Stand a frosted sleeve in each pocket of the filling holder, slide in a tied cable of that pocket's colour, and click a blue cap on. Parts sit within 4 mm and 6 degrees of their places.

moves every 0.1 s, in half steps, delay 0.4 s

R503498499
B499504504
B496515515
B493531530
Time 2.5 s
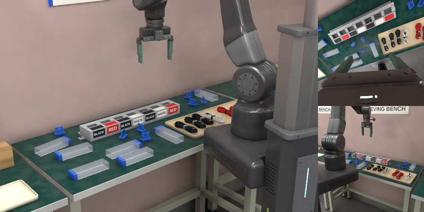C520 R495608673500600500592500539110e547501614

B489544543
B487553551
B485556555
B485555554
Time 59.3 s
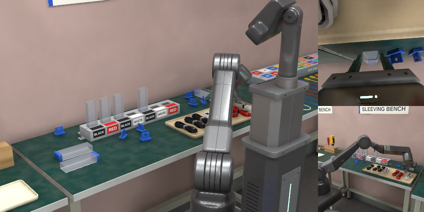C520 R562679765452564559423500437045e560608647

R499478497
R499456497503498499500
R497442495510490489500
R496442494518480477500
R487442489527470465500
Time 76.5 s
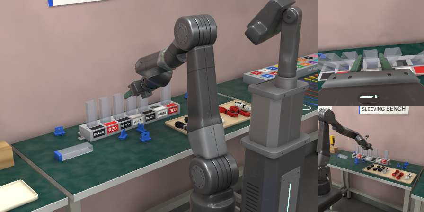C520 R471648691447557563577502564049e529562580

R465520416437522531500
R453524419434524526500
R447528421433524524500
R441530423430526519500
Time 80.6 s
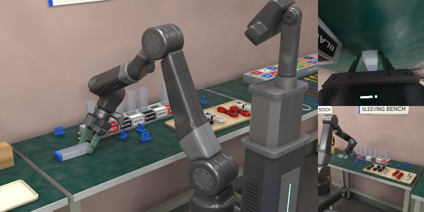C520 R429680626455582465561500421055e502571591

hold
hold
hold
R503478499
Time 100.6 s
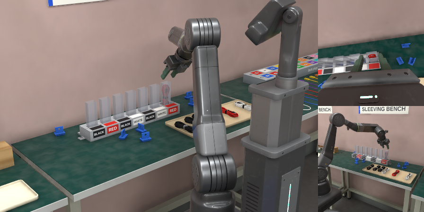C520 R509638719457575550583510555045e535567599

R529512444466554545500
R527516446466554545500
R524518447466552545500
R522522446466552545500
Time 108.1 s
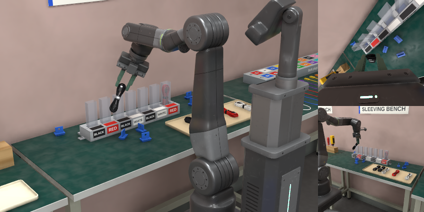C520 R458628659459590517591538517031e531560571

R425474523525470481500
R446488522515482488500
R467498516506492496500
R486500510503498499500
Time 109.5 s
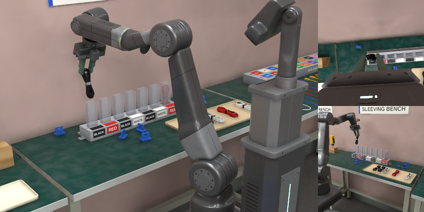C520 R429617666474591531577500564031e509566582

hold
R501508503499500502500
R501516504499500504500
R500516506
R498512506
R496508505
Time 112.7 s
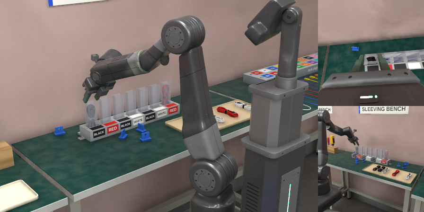C520 R432644663458577549577502564042e517563575

R509480492
R519464487499502504504
R541468491493512508500
R563486500485522512500
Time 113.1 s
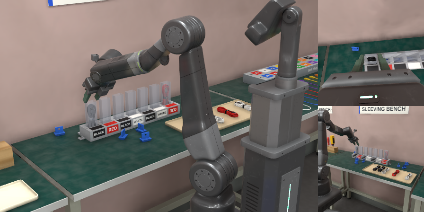C520 R432644663458577549577502564042e517563575

R585502510477536520500
R602512516468548525500
R611520521463556528500
R613522521461560529500
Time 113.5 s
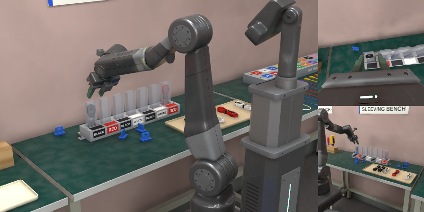C520 R440639661458577548582509557046e525561571

R613522521463560530500
R611524522464560530500
R607524521466562531500
R604524522466562531500
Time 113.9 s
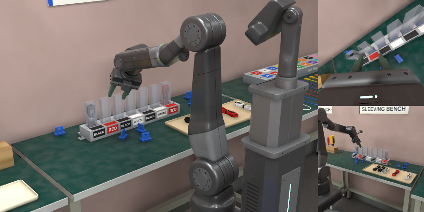C520 R463642666460581544592537516046e533560568

R604524522468560532500
R602524524468560532500
R600522523470562532500
R600522523472562533500
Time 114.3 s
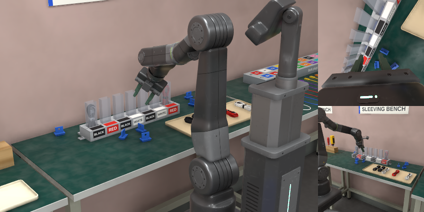C520 R486647671460582540575555464046e537559567

R600522523473562535500
R600522523475562538500
R600522523476560539500
R599522525476560539500
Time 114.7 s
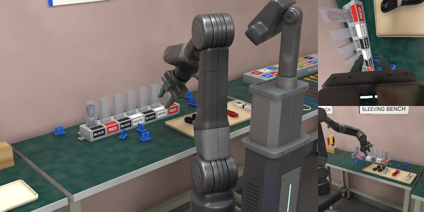C520 R508653676458581541535556425046e538560571

R599524525478560541500
R601522526480560542500
R601522526482558542500
R599524525484554541500
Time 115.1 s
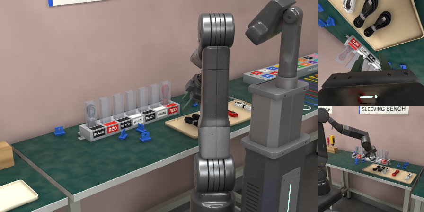C520 R530658682454576546481542411046e542561578

R589522524488546536500
R576520519492538531500
R553520512494526519500
R533518507495514509500
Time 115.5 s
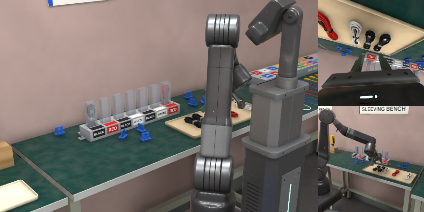C520 R552663688453568556435516425046e550563588

R514510503
hold
R498500499
R498500499500500500500
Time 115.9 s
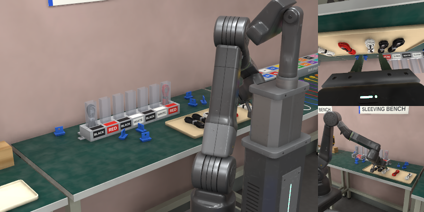C520 R564667691454564561420500440046e556566594

hold
hold
hold
hold
R494500498
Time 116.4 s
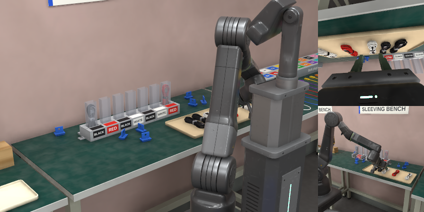C520 R565668691454564561420500440046e557566595

hold
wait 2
R494514498500500500497
R491530497
R492540497
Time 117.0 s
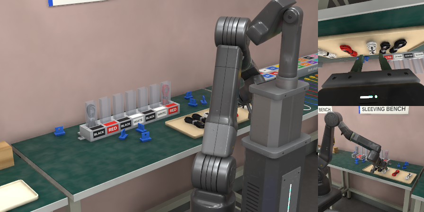C520 R564668691454564561420500440046e556566595

R496540499
R498532499
R499520497
hold
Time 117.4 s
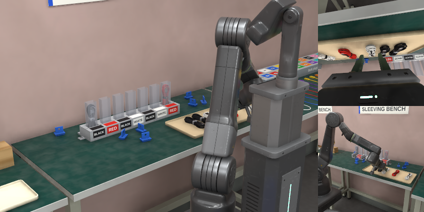C520 R563673691454564561420500440043e557567598

hold
R500498500
R500498500500502500480
hold
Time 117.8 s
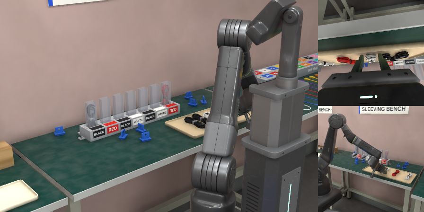C520 R563678691454564561420500440043e559569601

hold
hold
hold
hold
hold
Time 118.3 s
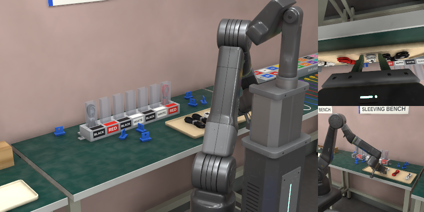C520 R563678691455564562419500441043e559569601

hold
R498478499500500500491
R496456499503498499500
R486444497508488490500
R470444494513474481500
R451446494518460472500
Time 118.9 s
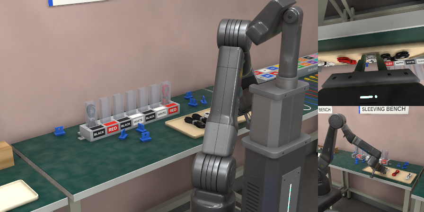C520 R563678691455564562419500441031e558568600

R437448493520450465500
R429450493522442461500
R425450492524438461500
R425452492523438463500
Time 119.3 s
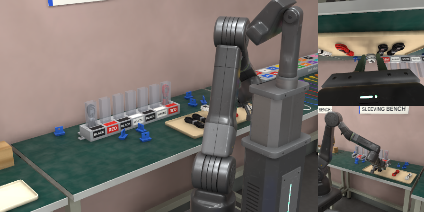C520 R559667690453565560428511431031e553565592

R424454493523438463500
R424454493525438464500
R423456495525438464500
R423456495525438464500
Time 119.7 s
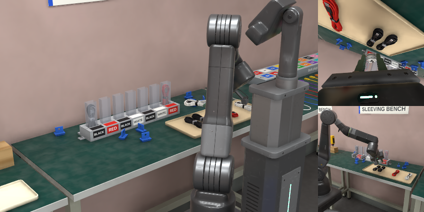C520 R544656689448570549471540413031e546562586

R423456497526438467500
R425454498526438467500
R425456498526438467500
R422456499525438468500
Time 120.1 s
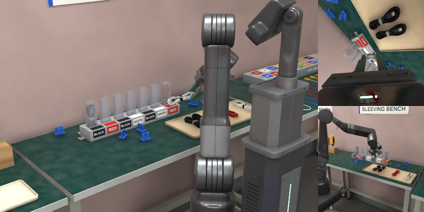C520 R530648688448576540518555418031e543561582

R421456503525436468500
R420456505528436467500
R418456506528438467500
R417456508528438467500
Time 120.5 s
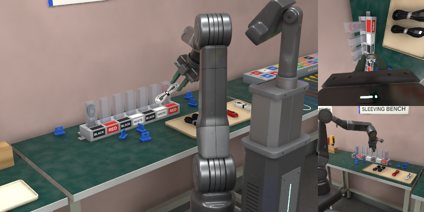C520 R511637687453583530569556455031e537561580

R416456510526438467500
R415456514526440467500
R416460518525442468500
R423468523523450474500
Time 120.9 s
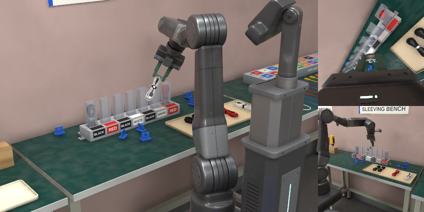C520 R494628689461588527592540504031e532562583

R433476524520460479500
R451488521513476485500
R467498516506488494500
R484502509
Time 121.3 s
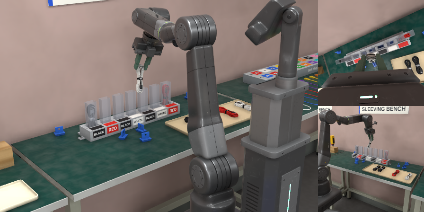C520 R475619692471591528586512550031e523565589

R497500501500498500500
hold
hold
R501498498
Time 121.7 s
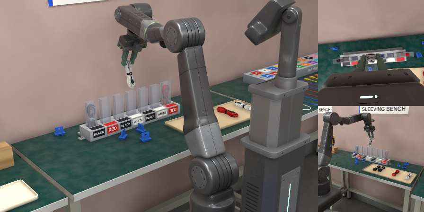C520 R465617697474591531577500564031e518567594

hold
hold
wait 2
R503498499
hold
